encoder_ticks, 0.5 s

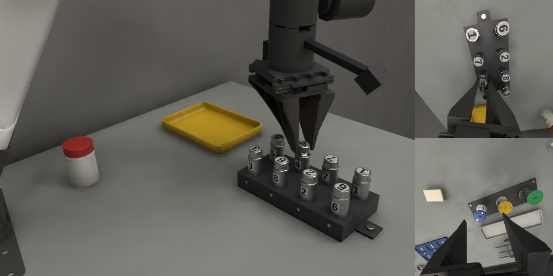R joints 1 29 68 87 92 1, 399 -299 127, -6 -4 -100, -1 100 -4, 75. L joints 14 31 78 72 91 93, 444 161 66, -1 1 -100, -98 19 1, 21. Camera 104 -183 328, 44 77 -47, 85 -52 -4
2062,2374,2821,3035,3098,2056,75,2207,2396,2935,2867,3079,3108,21

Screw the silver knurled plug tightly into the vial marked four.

2062,2374,2821,3035,3098,2056,75,2207,2386,2950,2861,3077,3188,14
